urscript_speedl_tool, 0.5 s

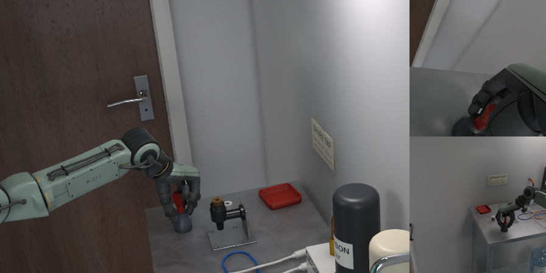R -157 772 1382, 0 100 0, 53 0 85, 27, tips 20 33 148, 31 78 150, 8 80 149, -14 52 68. Camera 821, -5 39 92, 99 12 0

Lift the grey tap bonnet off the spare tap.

speedl(in_tool([0.000, 0.000, 0.000, 0.00, 0.00, 0.00]), a=5)
rq_move(191)
set_thumb([-0.002, -0.027, 0.006])
set_index([0.002, 0.013, 0.003])
set_middle([0.000, 0.016, 0.005])
set_ring([0.000, 0.000, 0.000])
